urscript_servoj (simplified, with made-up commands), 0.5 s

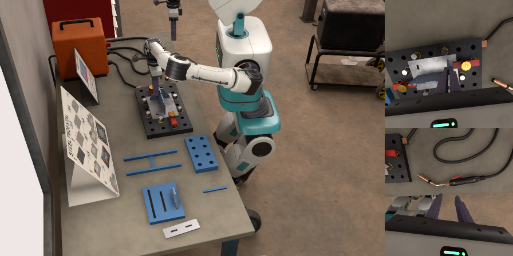R joints 119 78 -93 120 -71 108 46, 336 -350 178, 0 0 -100, -1 -100 0, 40. L joints 109 11 -107 91 109 -77 86, 437 1 73, 0 0 -100, 18 -98 0, 5. Torso joints 312. Base. Camera 401 1651 1308, -6 -75 -66, -100 7 2
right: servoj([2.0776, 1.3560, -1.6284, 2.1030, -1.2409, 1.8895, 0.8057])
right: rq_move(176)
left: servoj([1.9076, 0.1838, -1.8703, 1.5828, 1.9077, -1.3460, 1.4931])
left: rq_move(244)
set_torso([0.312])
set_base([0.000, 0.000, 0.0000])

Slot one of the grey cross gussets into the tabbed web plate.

right: servoj([2.0784, 1.3559, -1.6277, 2.1032, -1.2402, 1.8906, 0.8064])
left: servoj([1.9063, 0.1840, -1.8729, 1.5857, 1.9055, -1.3421, 1.5040])
left: rq_move(194)
set_base([0.000, 0.000, 0.0002])
